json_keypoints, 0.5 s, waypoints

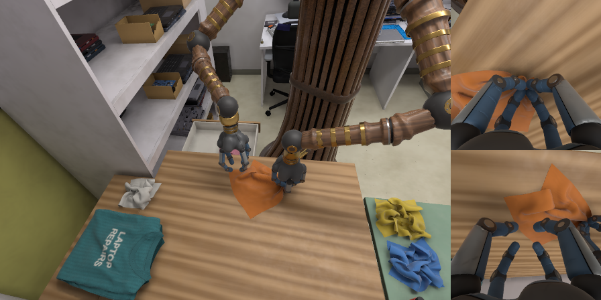R 623 50 895, 13 20 -97, 7 98 21, 51, tips 0 -35 179, 35 0 179, 0 35 179, -34 0 178. L 507 243 814, -1 0 -100, -64 77 1, 7, tips 0 14 174, 12 0 173, 1 -13 173, -13 0 173. Base. Camera 1010 542 1699, -38 -55 -74, -74 66 -11
{"right": {"points": [607.4, 25.7, 1012.0, 620.0, 15.2, 888.0, 625.1, 84.1, 902.9], "thumb": [0.0, -35.2, 179.0], "index": [35.0, 0.3, 178.8], "middle": [0.3, 35.1, 178.7], "ring": [-34.3, -0.1, 178.5]}, "left": {"points": [508.0, 243.4, 933.6, 498.5, 253.6, 813.7, 515.7, 233.2, 813.5], "thumb": [0.0, 13.8, 174.4], "index": [12.2, 0.1, 173.0], "middle": [0.5, -12.5, 173.4], "ring": [-12.9, -0.2, 173.5]}, "base": [0.0, 0.0, 0.000]}

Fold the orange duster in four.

{"right": {"points": [664.8, 68.7, 997.0, 674.9, 42.3, 875.2, 665.2, 112.1, 879.7], "thumb": [0.0, -35.2, 178.8], "index": [35.1, 0.3, 178.7], "middle": [0.3, 35.2, 178.7], "ring": [-34.4, -0.1, 178.4]}, "left": {"points": [507.8, 242.7, 933.7, 500.5, 250.4, 813.7, 513.4, 235.1, 813.6], "thumb": [0.0, -4.7, 162.2], "index": [-14.8, 0.0, 152.9], "middle": [0.4, 14.4, 153.3], "ring": [14.3, 0.4, 153.2]}}
